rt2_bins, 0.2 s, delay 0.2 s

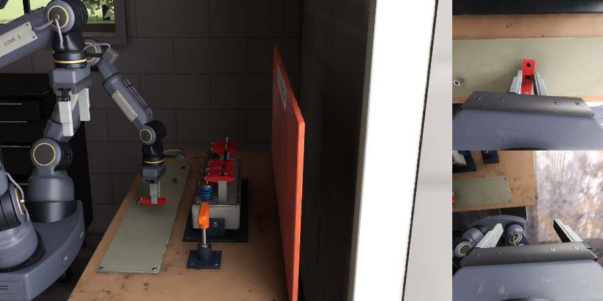R 309 -275 437, 0 0 -100, 0 -100 0, 110. L 378 226 43, 0 0 -100, -11 -99 0, 22. Base. Camera 672 -1368 738, -4 95 -32, 100 4 -1

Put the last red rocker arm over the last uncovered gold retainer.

0 128 128 128 128 128 128 0 145 134 160 128 128 131 255 128 128 128
